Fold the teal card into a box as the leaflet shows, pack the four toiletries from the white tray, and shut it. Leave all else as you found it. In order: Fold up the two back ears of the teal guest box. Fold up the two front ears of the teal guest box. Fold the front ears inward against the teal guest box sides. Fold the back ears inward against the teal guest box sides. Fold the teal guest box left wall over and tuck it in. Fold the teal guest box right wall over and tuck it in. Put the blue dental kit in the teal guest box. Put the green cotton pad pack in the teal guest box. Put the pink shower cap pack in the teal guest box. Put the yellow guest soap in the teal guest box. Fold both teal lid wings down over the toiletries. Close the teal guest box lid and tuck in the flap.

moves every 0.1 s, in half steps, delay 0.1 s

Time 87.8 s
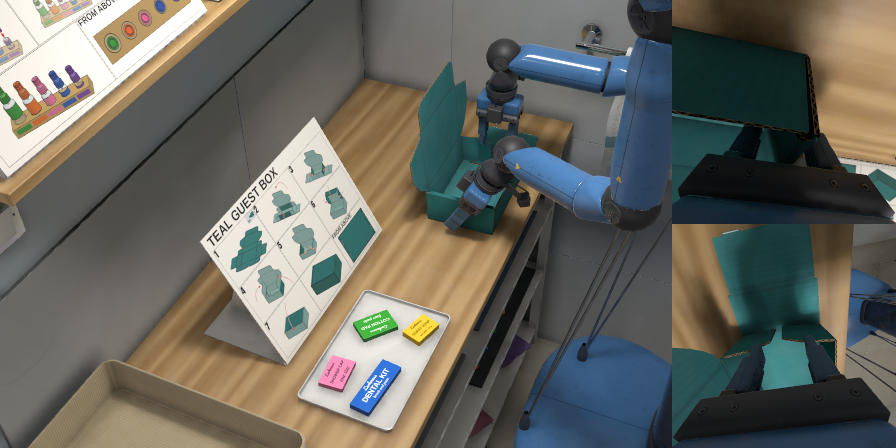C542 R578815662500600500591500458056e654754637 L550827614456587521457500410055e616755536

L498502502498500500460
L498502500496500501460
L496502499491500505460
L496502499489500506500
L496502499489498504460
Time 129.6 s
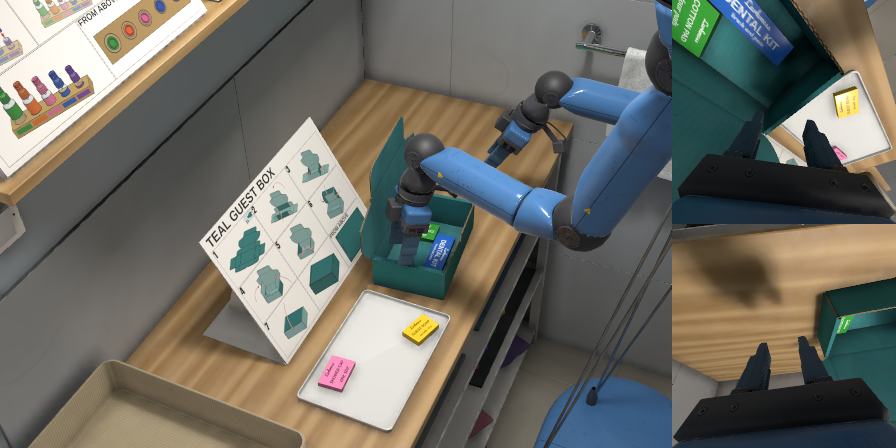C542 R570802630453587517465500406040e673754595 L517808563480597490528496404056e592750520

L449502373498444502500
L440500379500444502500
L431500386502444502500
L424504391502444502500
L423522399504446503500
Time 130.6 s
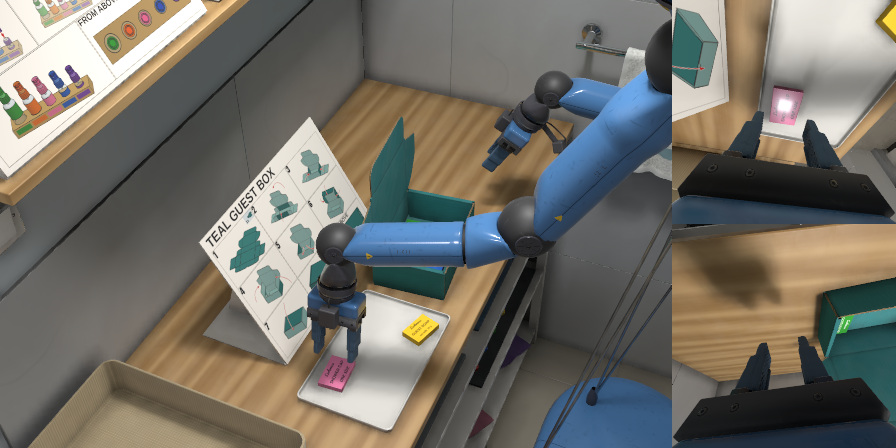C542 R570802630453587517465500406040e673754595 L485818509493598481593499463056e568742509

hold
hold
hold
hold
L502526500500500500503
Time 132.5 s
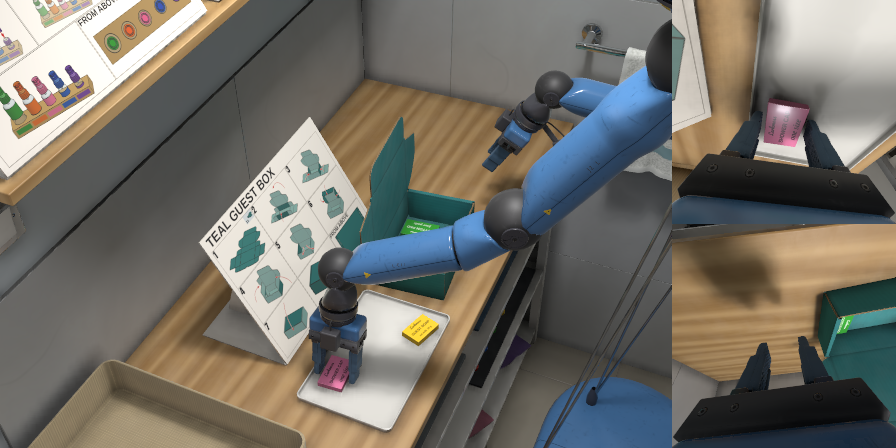C542 R570802630453587517465500406040e673754595 L486830509492598481593500463059e562739510

hold
hold
L502496500
L503470507500504500500
L510442516500510500490
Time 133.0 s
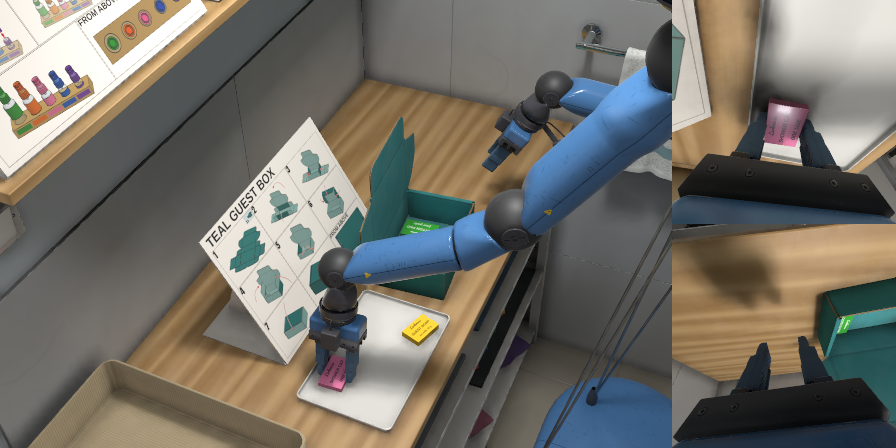C542 R570802630453587517465500406040e673754595 L486830509492598481593500463046e562739510

L528426541500522500500
L546422566500536500500
L556428582500546500500
L561438592500552498500
L565456601500558498500
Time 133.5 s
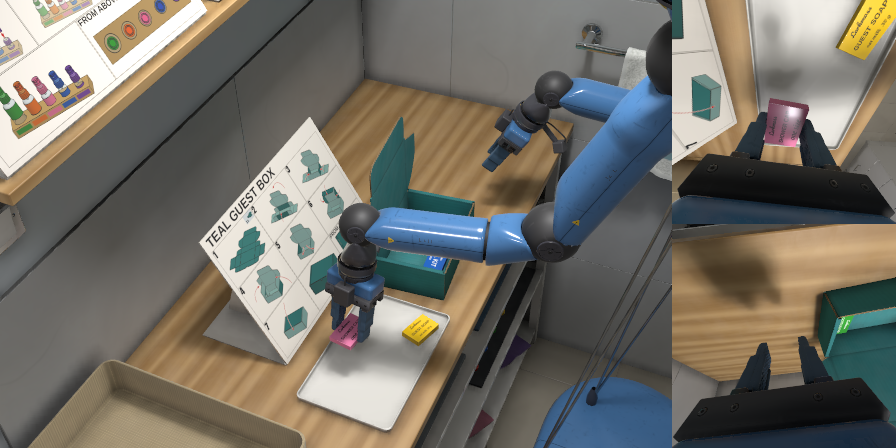C542 R570802630453587517465500406040e673754595 L493813520488598483583501444046e579748511

L568476608500560498500
L570490612500564498500
L569494618500566498500
L564500621500566500500
L557504626502568500500
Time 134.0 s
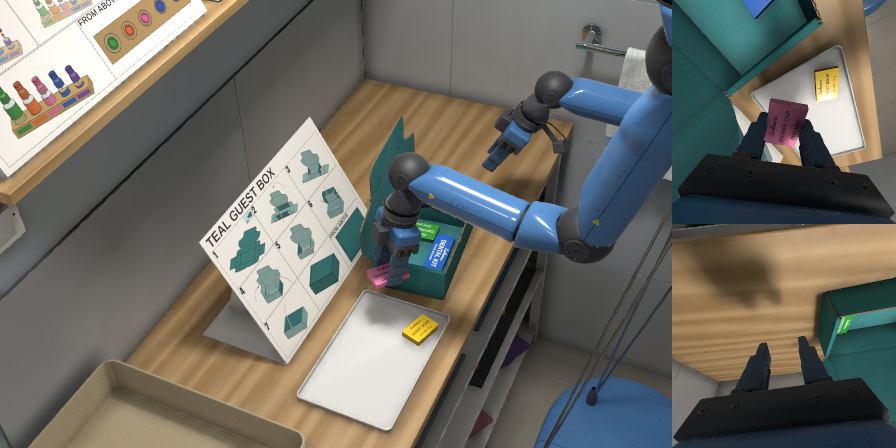C542 R570802630453587517465500406040e673754595 L513805551481598493535500406045e593752514

L553506630502570500500
L549506629500568500500
L540508607500556500500
L528510579502542500500
L515508545502526500500
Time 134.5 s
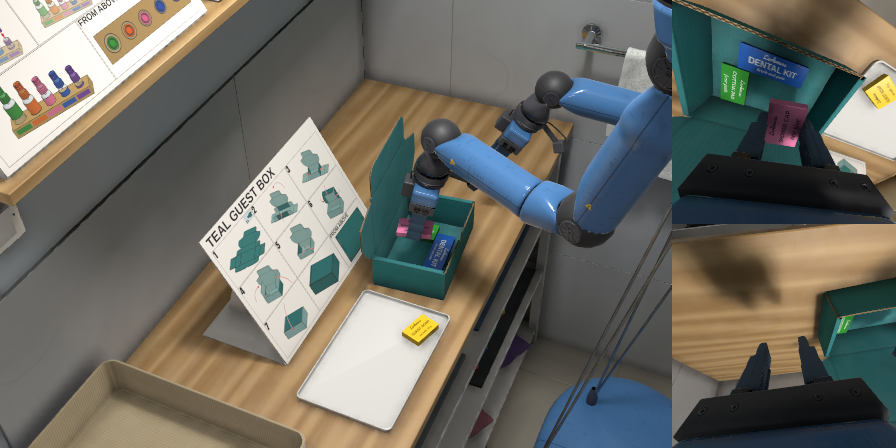C542 R570802631453587517465500406040e673754595 L527806584480598504476499403045e594750523

L508504515
L502500502
hold
hold
L493520503
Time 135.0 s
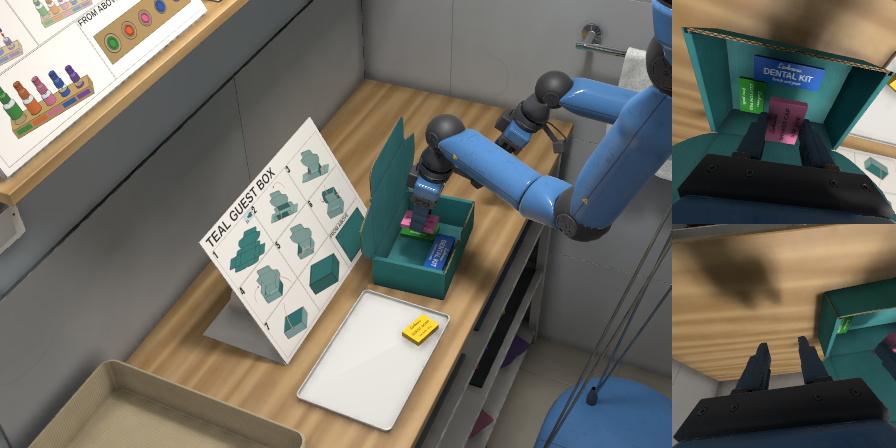C542 R570802630453587517465500406040e673754595 L529808590480598507465500406045e593750525

L487546506
L483564505
L483570505
L487560504
L493546503
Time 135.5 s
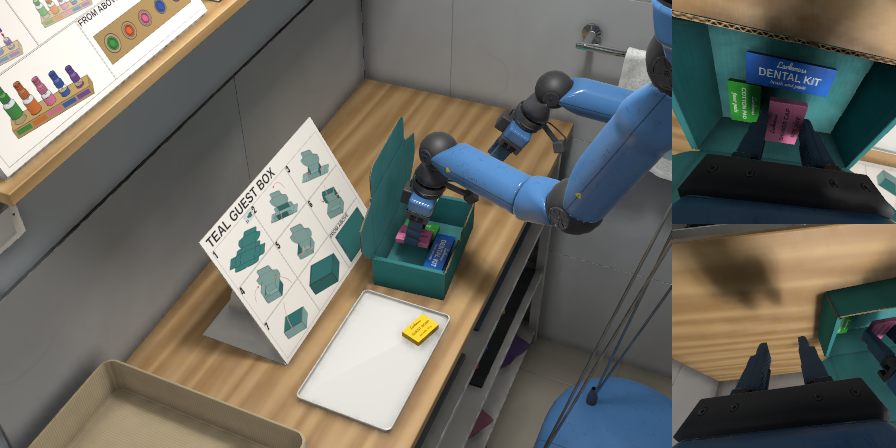C542 R570802631453587517465500406040e673754595 L526820591480598507465500406045e590748528

L498536502
L500530500
L500518498
hold
L500506498
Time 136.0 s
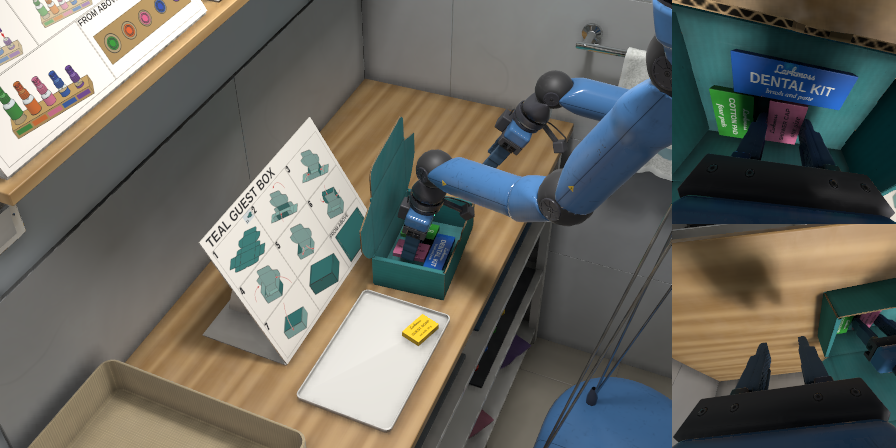C542 R570802630453587517465500406040e673754595 L525829592480598507465500406045e587746531

hold
L498500500
hold
hold
hold
hold
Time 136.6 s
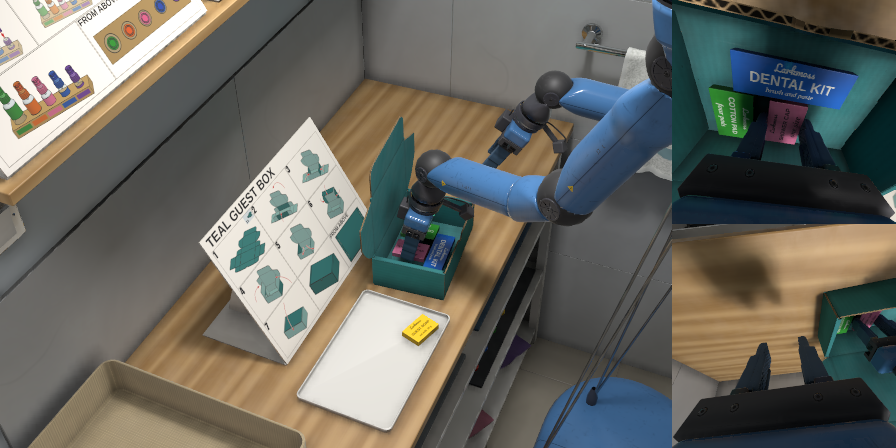C542 R570802630453587517465500406040e673754595 L525829592480598507465500406045e587746531

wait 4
L500500500500500500510
hold
hold
hold
L500486500
L502460498
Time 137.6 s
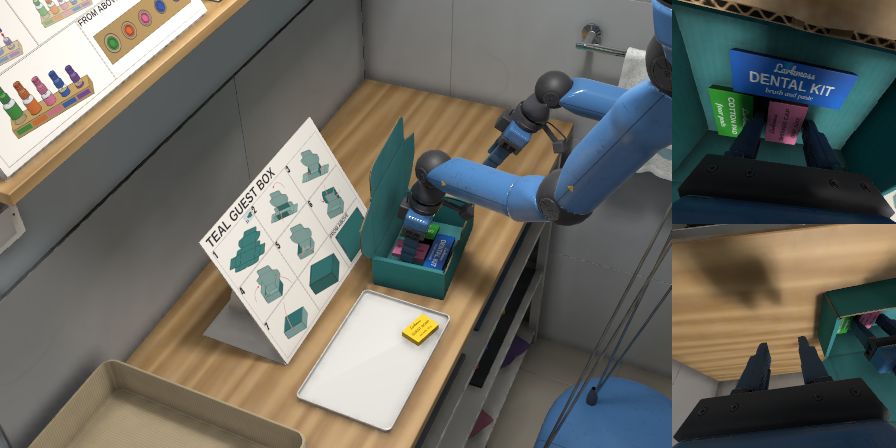C542 R570802630453587517465500406040e673754595 L525830592480598507465500406055e587746531

L502432498
L502404498
L502404476500486498500
L502436436500462498500
L501472401500442500500
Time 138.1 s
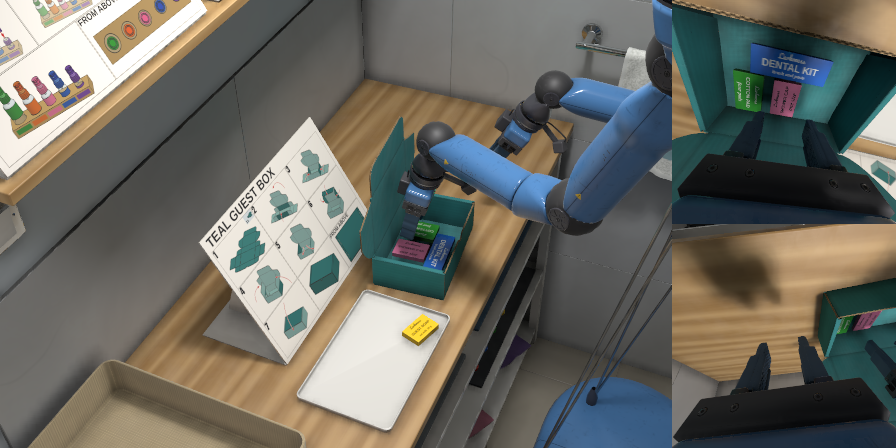C542 R570802631453587517465500406040e673754595 L525810589480598507469500405055e591748526

L501492379498430500500
L502498371498424498500
L502500369498422500500
L505510373498424500500
L506528386498428500500
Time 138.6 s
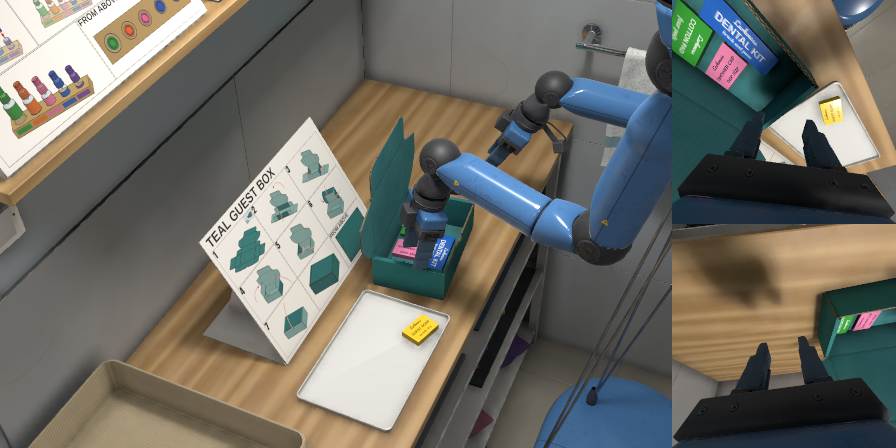C542 R570802630453587517465500406040e673754595 L525806558480598494532501405055e600753513

L504542410498438500500
L503554440500456500500
L501548468500474500500
L502524488498488500500
L500504498
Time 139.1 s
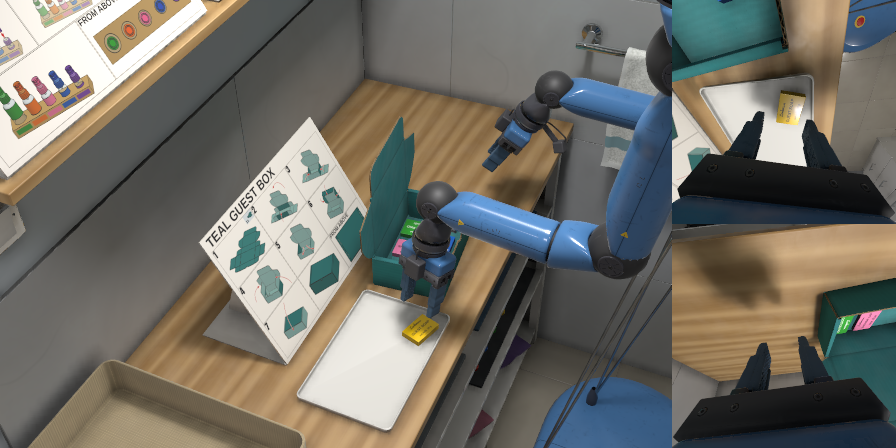C542 R570802630453587517465500406040e673754595 L526816538486598486571500430055e604754507

hold
hold
L493526483500502502496
L485552469
L490558476500502500500
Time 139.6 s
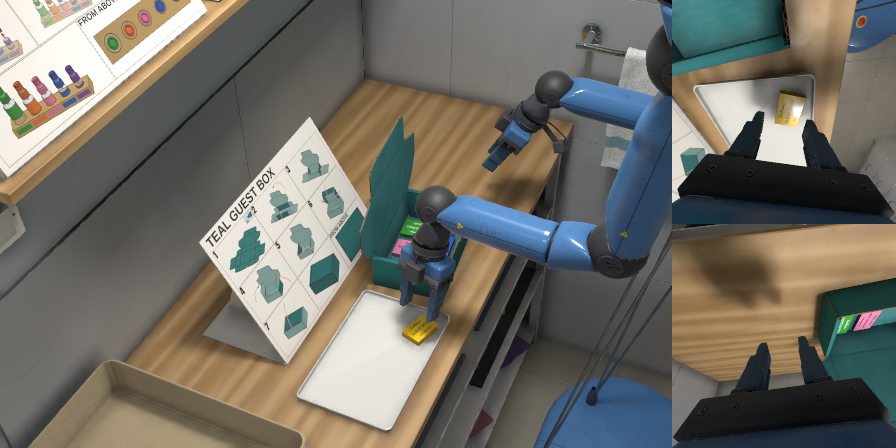C542 R570802631453587517465500406040e673754595 L525820536486598485573500432055e604754507

L495548491
L498528498
L500508500
hold
L502500500
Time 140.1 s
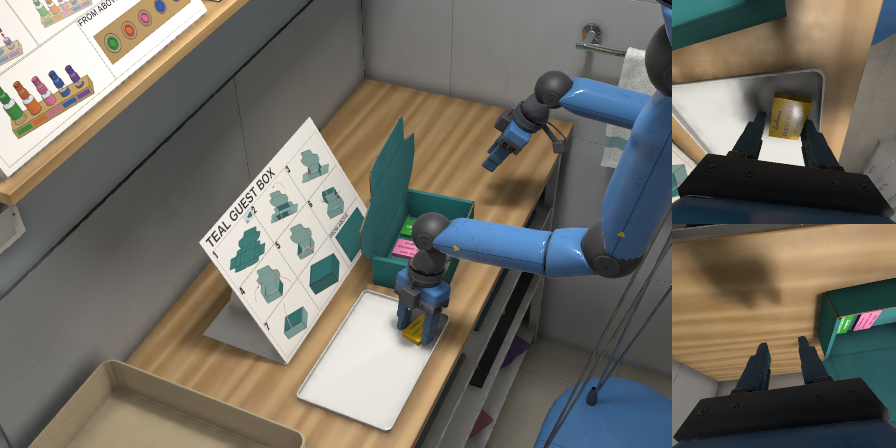C542 R570802630453587517465500406040e673754595 L523830532486598485572500431051e602754507

hold
hold
L500500500500500500483
hold
hold
hold
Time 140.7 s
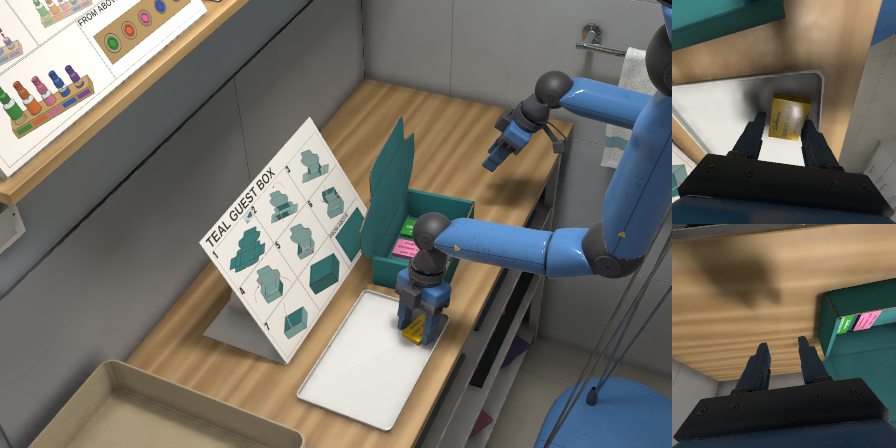C542 R570802630453587517465500406040e673754595 L524830532486598485572500431043e602754507

hold
hold
L500484502
L499456504500504500490
L499428520500516500500
L499408544500536500500
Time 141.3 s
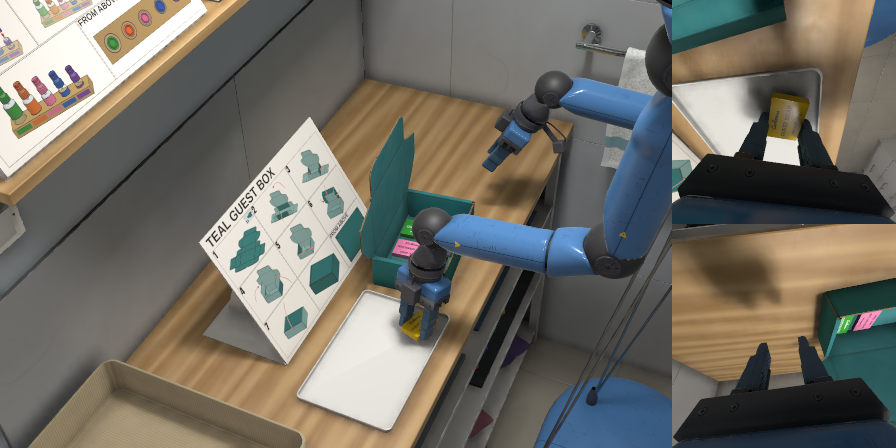C542 R570802630453587517465500406040e673754595 L524826533485598485571500430041e603754507

L500412565500552500500
L500434577500560498500
L499462587500566498500
L498484593500572500500
L500496593500574500500
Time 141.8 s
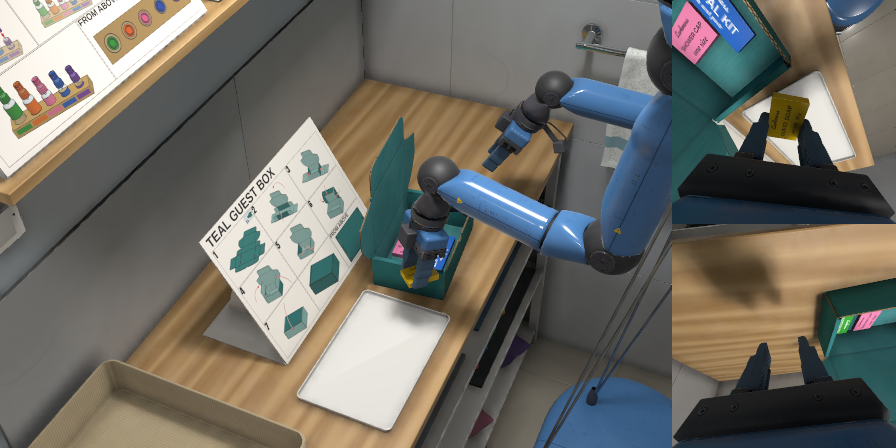C542 R570802630453587517465500406040e673754595 L524807551480598494531500405041e602754510

L502500593502574500500
L502502581502564500500
L503506561500548500500
L500506536500530500500
L500502514
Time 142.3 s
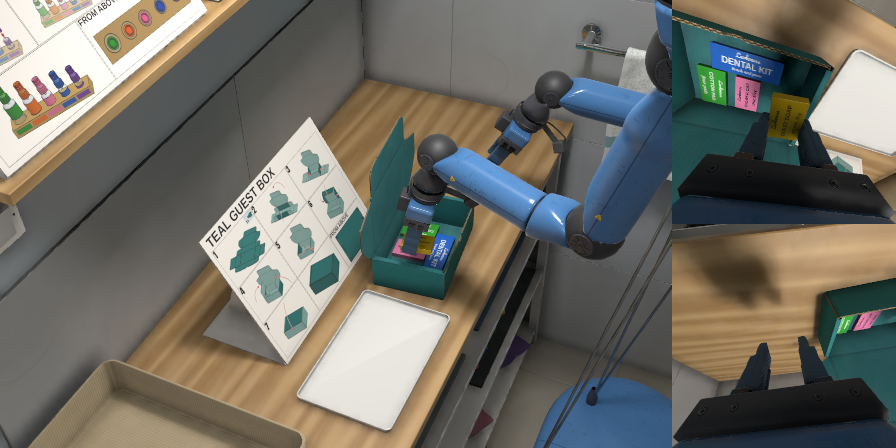C542 R570802631453587517465500406040e673754595 L524807573480598506470499405041e596752517

hold
hold
hold
hold
L489524504
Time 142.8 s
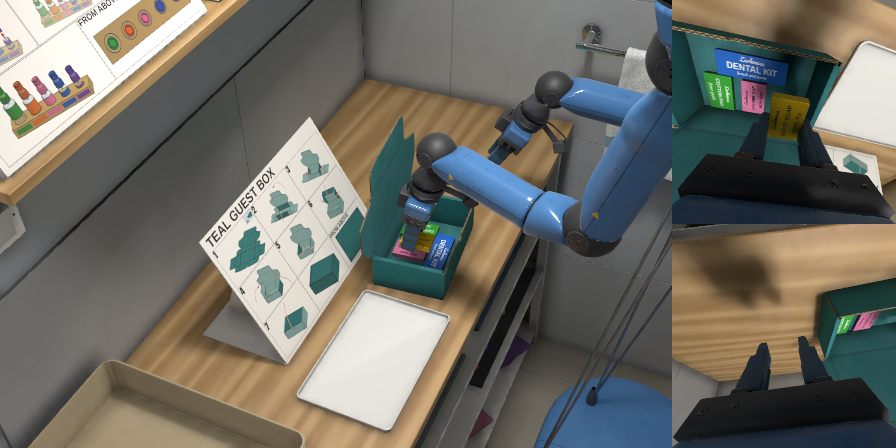C542 R570802630453587517465500406040e673754595 L524808575480598507465500406041e595752518

L478552511
L472566512
L472568512502500500500
L479558507
L489544504
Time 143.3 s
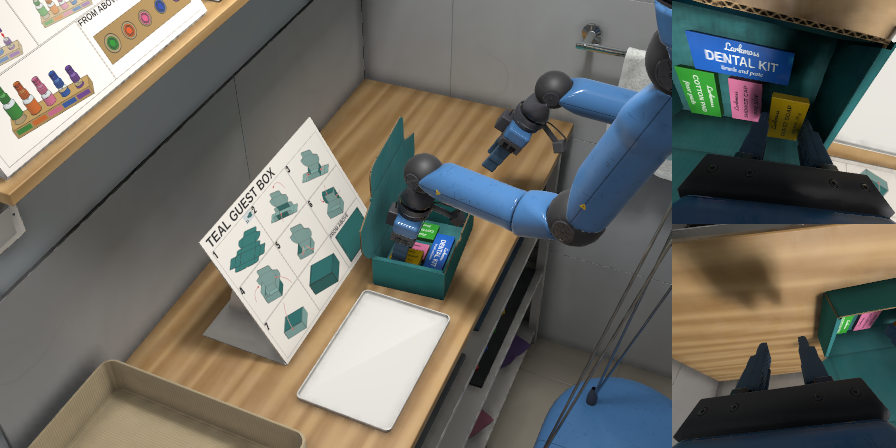C542 R570802631453587517465500406040e673754595 L518823578481598507465500406041e590749522

L498534502
L502528500
L500518500
L500506500
hold
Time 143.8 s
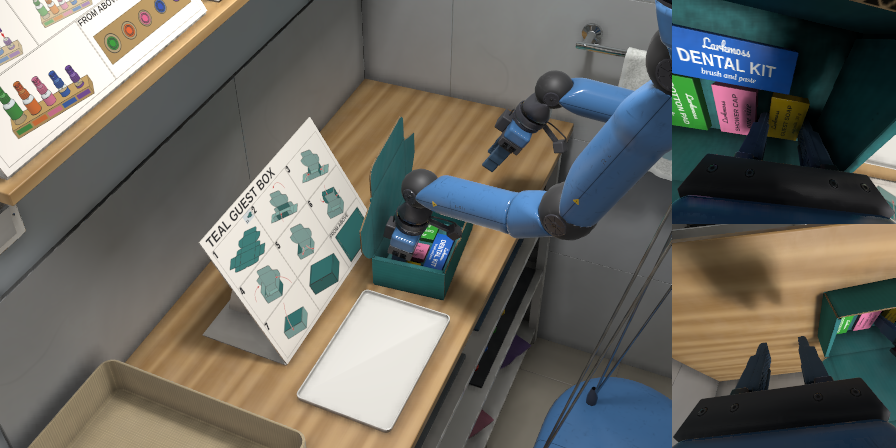C542 R570802630453587517465500406040e673754595 L517830578480598508465500406041e587748524

hold
R500500500500500500514 L500498500500500500513
hold
hold
hold
hold
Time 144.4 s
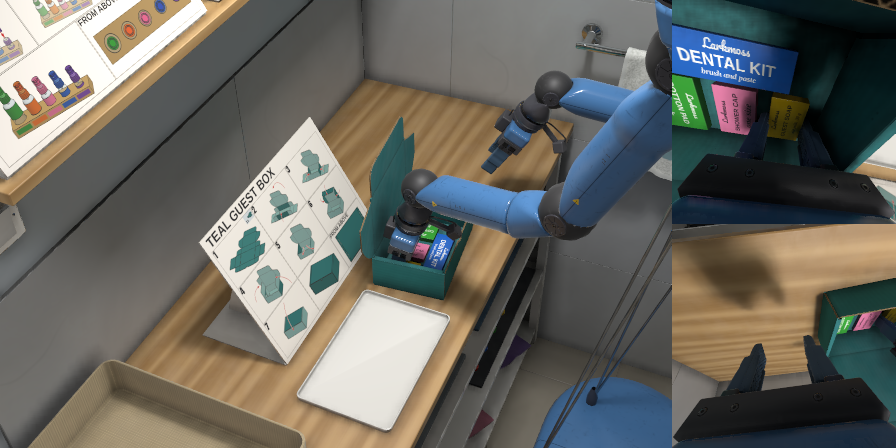C542 R570802631453587517465500406054e673754595 L517830578480598508465500406044e587748524

hold
hold
hold
R491488493508494499500 L500484500
R474470482520484499500 L500456500
R454450469532472501500 L500426498
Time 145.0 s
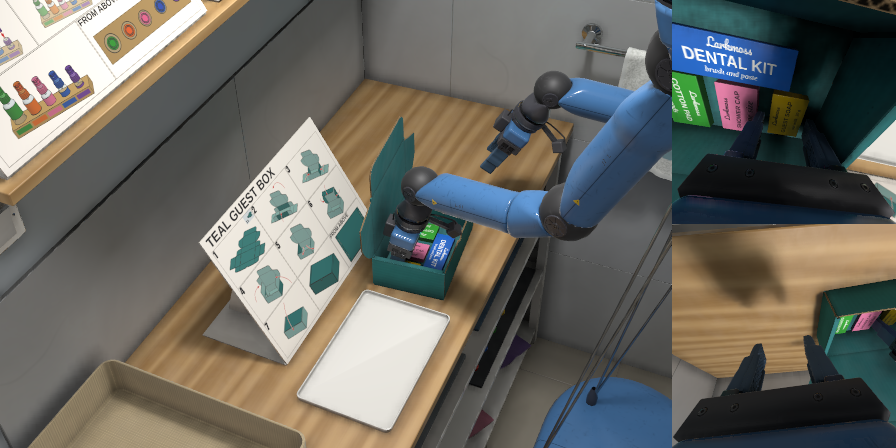C542 R568801629453586520468504405054e673754595 L517828578480598508465500406054e587748524

R438432458542460500500 L500400498
R429420451549454499500 L497400483507512505500
R425416448552452502500 L492420458518530517500
R425416448552452502500 L490440434528544529500
R425418446550454502500 L490450420535552536500
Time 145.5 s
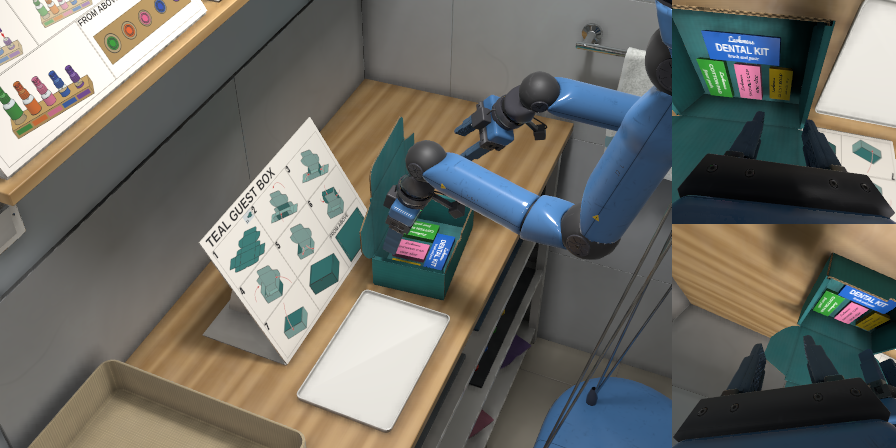C542 R550781618442574534506545411054e664755599 L516804572474594520451505413054e594752516

R427420446550456502500 L488454419537556538500
R431424449548456501500 L485454427535558536500
R431424451548456501500 L479456442530560531500
R427422450548456501500 L467460465523566524500
R427426450546456501500 L460464484516568517500
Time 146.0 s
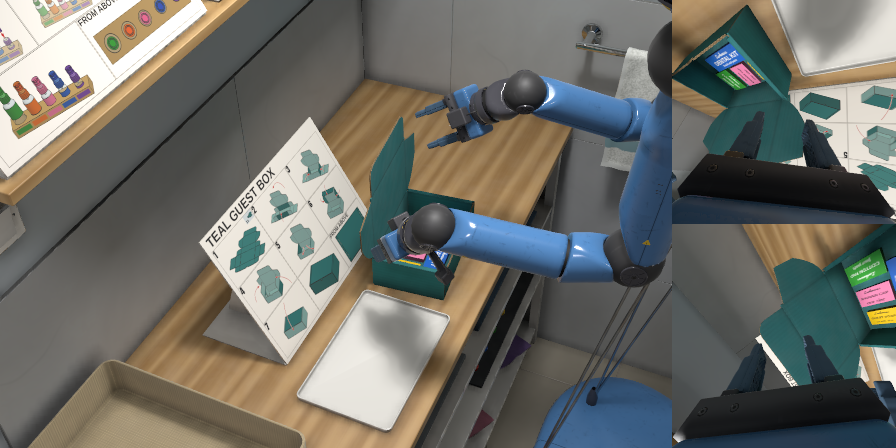C542 R533761604427558537534577446054e649754597 L513793554470574560414507449054e608755503

R440438456540464500500 L460468494508558511500
R460456470528476500500 L472478498503542507500
R482478483514488502500 L488488500502522502500
hold
hold
